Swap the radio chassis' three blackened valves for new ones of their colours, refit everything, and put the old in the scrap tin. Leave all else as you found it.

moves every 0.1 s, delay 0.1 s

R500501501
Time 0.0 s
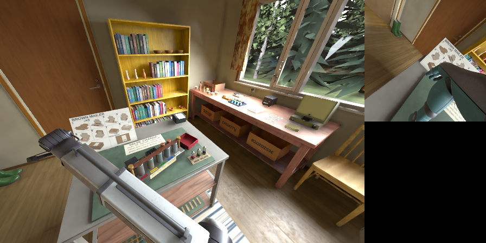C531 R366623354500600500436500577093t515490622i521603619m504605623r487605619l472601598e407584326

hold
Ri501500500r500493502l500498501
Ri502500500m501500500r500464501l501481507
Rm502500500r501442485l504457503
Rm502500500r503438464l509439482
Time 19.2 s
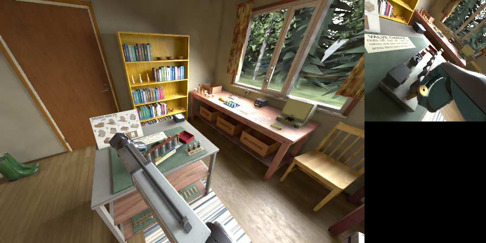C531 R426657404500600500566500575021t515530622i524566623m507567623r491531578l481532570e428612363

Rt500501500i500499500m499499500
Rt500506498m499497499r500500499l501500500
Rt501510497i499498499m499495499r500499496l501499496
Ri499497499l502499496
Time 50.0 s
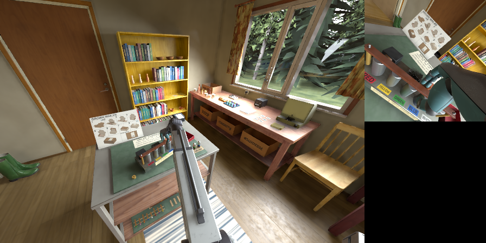C531 R463650433499600501429498571034t515523621i523572623m506572623r491532578l482532570e493608391

R483495501
R492498501
R498501501
hold
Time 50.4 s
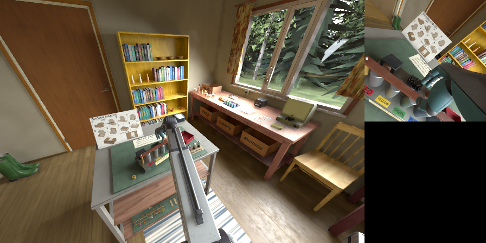C531 R456648433499600501430498571034t515523621i523572623m506572623r491532578l482532570e485605392

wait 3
R500507501
R500514501
R500522501
R499526501
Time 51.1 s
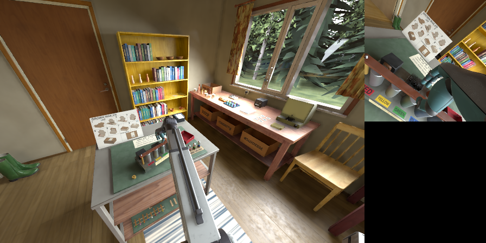C531 R456651433499600501430498571034t515523621i523572623m506572623r491532578l482532570e485607392

R499522501
R500515501t500501500i500498500m500499500
R500509501t500504500i500495500m500495500
Ri500495500
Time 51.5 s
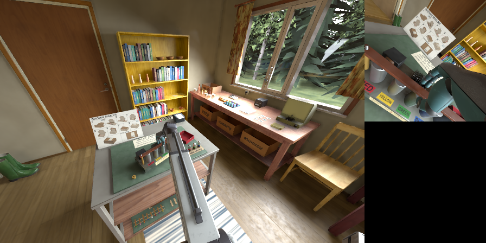C531 R456659433499600501430498571033t515523621i523571623m506571623r491532578l482532570e485614392

R500502500i500494500m500495500
Rt500503501i500494500m500495500
Rt500503500i500494499m500495500
Rt500504500i500494499m500495500
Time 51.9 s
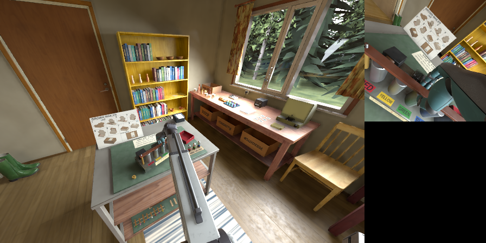C531 R456660433499600501430498571023t515527622i523565623m506565623r491532578l482532570e485615392

Rt500505500i500499500m500498500
Rt499500500i500501500
Rt500507498i499497499m500496498r500499498l500500499
Rt501513495i499493498m499492497r500499496l501499497
Rt502517494i499490498m499490496l501499496
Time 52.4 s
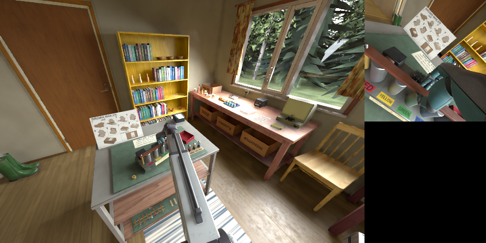C531 R456660433499600501430498571019t515530622i524563623m507563623r491531578l482532570e485615392

Rr500499496l502499496
Rt502516494i499490498m500490496r500499496l502500496
Rr500499496l501500496
Rt502517494r500499496l501499496
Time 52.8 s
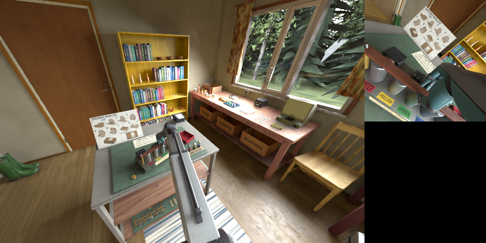C531 R456660433499600501430498571016t515531622i524562623m506562623r491530574l483531565e485615392

Rr500499496l500499496
Rr500499496l500500496
R501501501500500501500r500499496
R501497501r500499496
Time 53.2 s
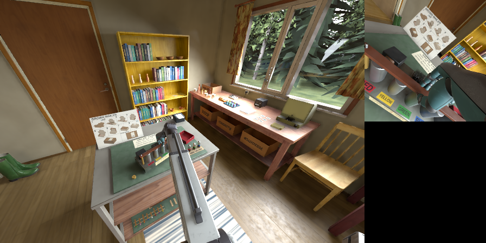C531 R456660433499600501430498571016t515531622i524561623m507562623r492529569l483530559e485615392

R501493500i498492498r500500496l500500499
R500491500499500500500
R501489501
R502487502r500500497
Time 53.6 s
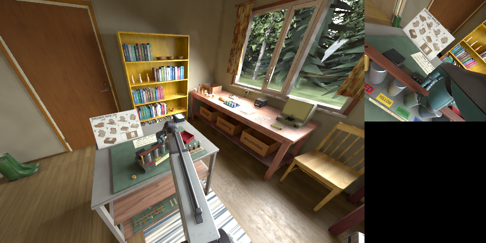C531 R456657433498600501430498571016t515531622i523561623m507562623r492528566l483531557e486613392

R502487502500500501500
R501487502
R501488502
R500494501
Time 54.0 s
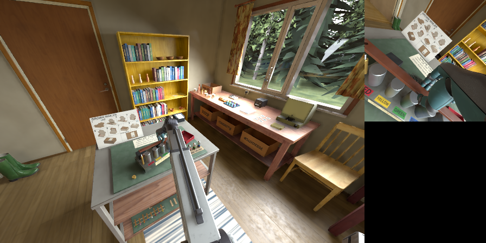C531 R457650434497600501430497571016t515531622i523561623m507561623r492528565l483531557e487608393

R500499501
hold
hold
R495503504
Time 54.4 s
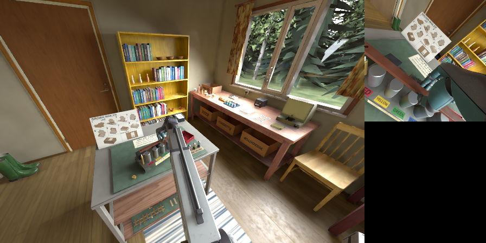C531 R457649434497600501430498571016t515531622i523561623m507561623r492528564l483531557e487606393

R489506509t502516495m499492497
R481510516500502499500t502515495i499493498
R473514522500503499500t502514495m499493497
R466516527501504499500i500494498
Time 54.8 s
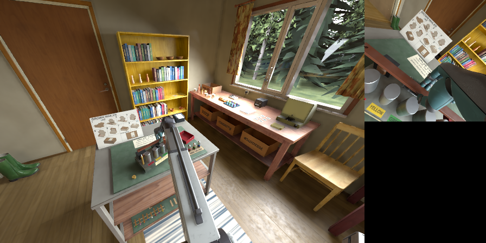C531 R451652439498600501431498573016t515530622i523561623m507561623r492528564l483531557e482608397

R463517529501506499500t501514495
R463517528502507499500
R466517526502507499500
R469518524502506499500i499495499
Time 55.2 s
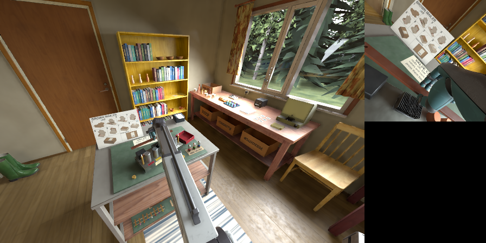C531 R435659451500600502438499578016t515530622i524561623m506561623r492528564l483531557e467613407

R471519522501505500500
R475520520501505500500
R478522518501505499500
R481523515501505499500
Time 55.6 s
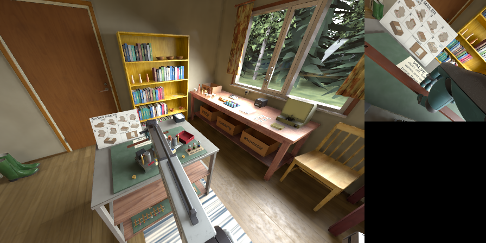C531 R424667460501600503444499583016t515530622i524561623m506561623r492528564l483531557e454620415

R483524513502505499500
R486525511501504499500
R489525509501503500500
R493526506501502500500
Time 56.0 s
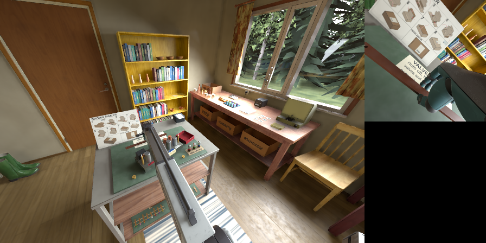C531 R417677466503600504450498587016t515530622i524561623m506561623r492528564l483531557e444629419

R495526504
R498525502500501500500
R500523501
R501518500
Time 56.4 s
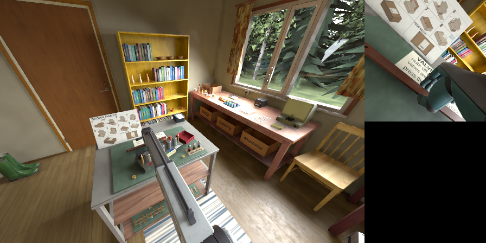C531 R415688468504600504452498588016t515530622i524561623m506561623r492528564l483531557e442638421

R500511500
R500505500
hold
hold
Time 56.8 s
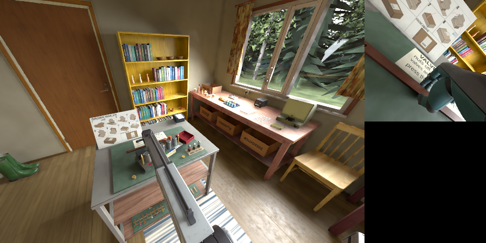C531 R414692468503600504452498588016t515530621i524561623m506562623r492528564l483531557e441642421

Rt501507498i499497499m500497499r500500499
R501504501500499500500t501500500i500499500m500499500r500500499
Rt500499500i500501500m500501500r499500500
Rt500499500r499500500
Rt500499500i500501500m500501499r500500499
Rt500498500i500501500r500500499
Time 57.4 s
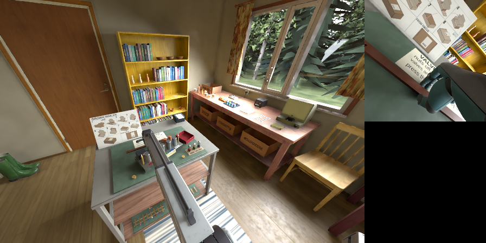C531 R415692468503600504451498587019t515529621i524563623m507564623r492528565l483531557e442642421

Rt500494500i500506500m500505499r501500500l500500501
Rt500490501i500511500m500508500r500501506l500500502
Rt500489501i500508499l500501508
R501502499t499488502i500504500r499502509
R501497499t499488502r499502508l500501507
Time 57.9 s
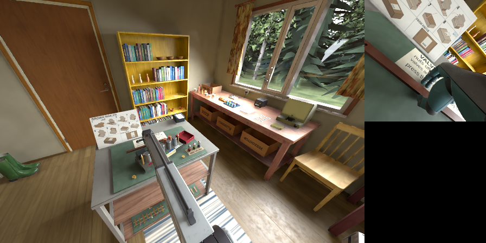C531 R415692468503600504451498587030t515527620i524572623m507571623r492529569l483531559e442642421

R501490499t499487501i500502500m500503500l499501504
R501482499t500493500i500505500m500506500l500501506
R501476498500499500500t501495500i500508500m500509500
R502475496t501499500i500507500r500501501
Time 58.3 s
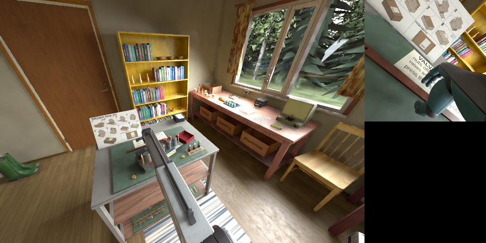C531 R415687467503600504451498587046t514513622i524574623m507574623r491531577l482532567e442638421

R503476494500498500500t500501500
R504476491499497500500
R505477487499497501500t500501500
R506479484499497501500
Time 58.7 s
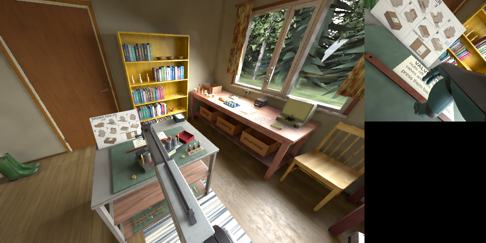C531 R416676464503600504448498586053t515513622i524581623m507581623r491532579l482532570e444629418

R507481482499497500500
R507482480499497500500
R508484478499496500500
R508486476499496501500
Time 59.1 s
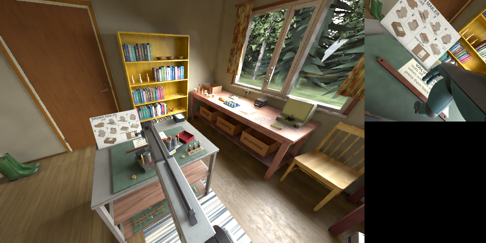C531 R419667456502600503444499583053t515513622i524581623m507581623r491532579l482532570e448620411

R509488474499496501500
R511489470499496500500
R512489466498495500500
R512491465498495501500
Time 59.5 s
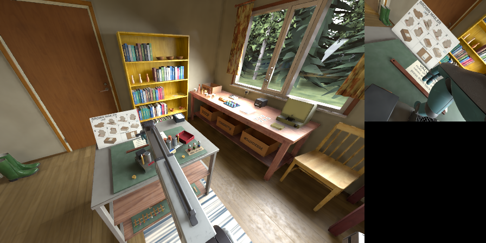C531 R423660444501600503439499580053t515513622i524581623m507581623r491532579l482532570e453615401

R513494465498495501500
R513495464498495500500
R513495462499496500500
R514497461499497500500
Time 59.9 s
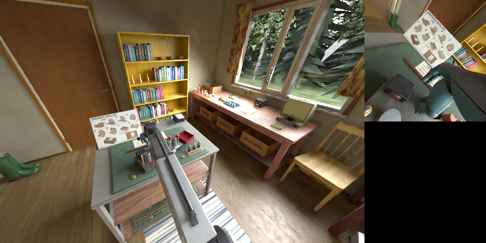C531 R428657428500600501434499575053t515513622i524581623m507581623r491532579l482532570e460612388

R513499464498497500500
R509499474
R506500484
R503501493
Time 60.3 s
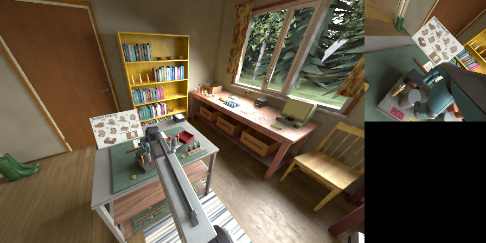C531 R433655413500600500431500572053t515513622i524581623m507581623r491532579l482532570e466611374

hold
R500501501500500500500
hold
R500503501
R500507502
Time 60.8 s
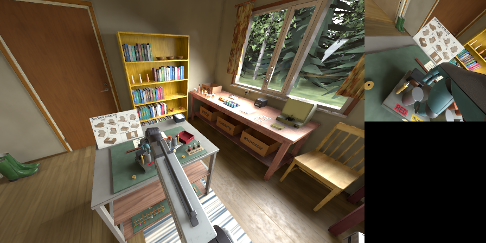C531 R434655411500600500431500572053t515513622i524581623m507581623r491532579l482532570e467611372

R501513502
R501519501
R500523500t500502500i500498500m500498500
R500520501t500505500i500494500m500495500
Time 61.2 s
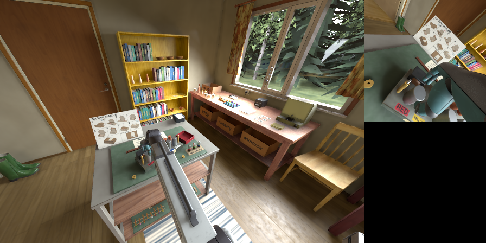C531 R434660411500600500431500572053t515513622i524581623m507581623r491532579l482532570e467615372

R501514501
R501508501i500495500m500495500
Ri500495500m500495500
R500502501i500495500m500495500
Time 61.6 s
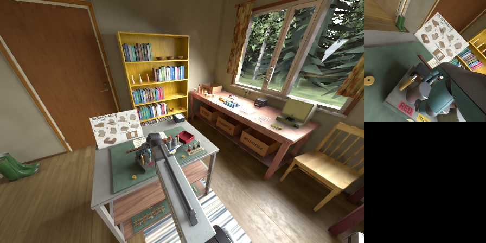C531 R434666411500600500431500572043t515518622i524576623m507576623r491532579l482532570e467619372

Rt500502500i500496500m500495500
Rt500503500i500501500m500501500
Rt500505500i500501500m500501500
Rt500505500
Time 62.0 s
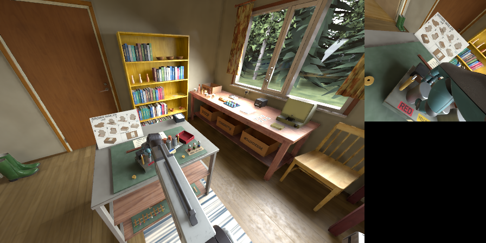C531 R434666411500600500431500572038t515520622i524572623m507573623r491532579l482532570e467619372

Rt500505500
Rt500507499i499496500m499495499r500499499
Rt502521493i498488498m499487496r500499496l501500498
Rt503533486i498481496m499481493l501499496
Rt504535484i498480495m499481493r500499496
Rt504536484i498479495m500480493r500499496l501499496
R500501501t503537483m500479492r500499496l501499496
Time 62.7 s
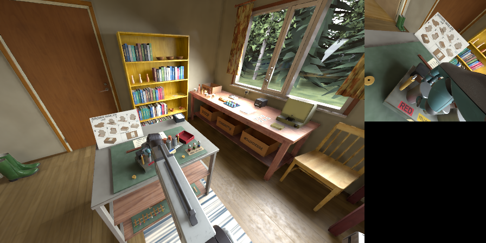C531 R434666411500600500431500572032t516525622i524571623m506572622r491531575l483531566e467620372

R500498501r500499496
R500494500t503539481i497478494m499478492r500499496l501500496
R500490500r500499496l501500496
R500487500r500499496
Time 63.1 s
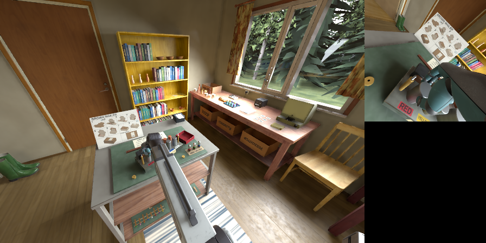C531 R434664411500600500431500572032t515525622i524571623m507572623r492529571l483531561e467619372

R500490501t505539481r500499496l500500497
R500492501m499477491r500500496
R501495501t506539481r500500496
hold
